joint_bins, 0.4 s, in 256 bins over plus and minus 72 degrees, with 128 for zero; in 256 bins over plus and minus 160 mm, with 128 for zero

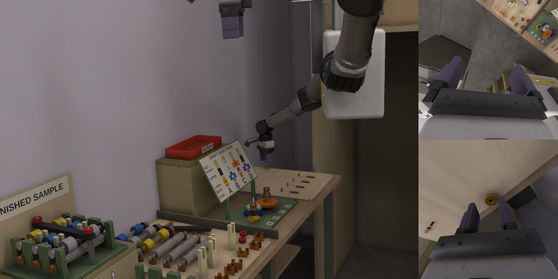R joints 15 58 -27 42 75 -61 -67, 344 -718 54, 0 1 -100, 57 -82 -1, 40. L joints 12 125 12 104 130 -103 19, 327 461 729, 0 0 -100, 0 -100 0, 94. Torso joints 499. Base. Camera 173 1678 756, 18 -95 -23, -98 -17 -7

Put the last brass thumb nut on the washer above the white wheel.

133 125 128 119 127 128 121 109 128 128 128 128 128 128 128 255 128 128 128 128
